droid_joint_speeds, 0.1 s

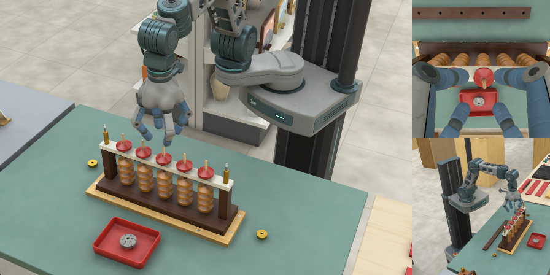R joints 32 -49 20 83 -1 76 -47, 598 36 241, 1 1 -100, 43 90 1, 53, tips 0 -35 157, 36 0 157, 0 36 158, -36 0 158. Torso joints 591. Base. Camera 1262 828 1044, -56 -54 -62, -70 71 1

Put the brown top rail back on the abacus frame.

[0.42, -0.29, -0.46, 0.73, 0.02, -0.27, -0.15, 0.67, 0.000, 0.000, 0.000, 0.000, 0.000, 0.000, 0.000, 0.000, 0.000, 0.000, 0.000, 0.000, 0.000, 0.000, 0.000, 0.00]
